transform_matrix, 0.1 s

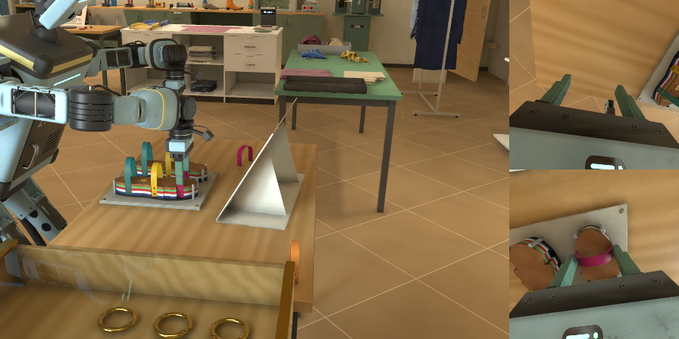R 528 -73 73, 1 -1 -100, 3 -100 1, 67. L 400 348 158, 1 -1 -100, 2 -100 1, 81. Base. Camera 902 -1459 636, -11 93 -35, 99 12 2
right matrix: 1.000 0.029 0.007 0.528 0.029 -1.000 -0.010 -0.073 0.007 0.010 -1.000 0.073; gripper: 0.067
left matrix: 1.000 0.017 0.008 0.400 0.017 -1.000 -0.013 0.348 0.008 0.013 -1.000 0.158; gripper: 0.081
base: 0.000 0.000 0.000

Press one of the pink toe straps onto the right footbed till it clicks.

right matrix: 0.999 0.033 0.004 0.527 0.033 -0.999 -0.005 -0.074 0.004 0.005 -1.000 0.065; gripper: 0.055
left matrix: 1.000 0.017 0.008 0.401 0.017 -1.000 -0.013 0.348 0.007 0.013 -1.000 0.158
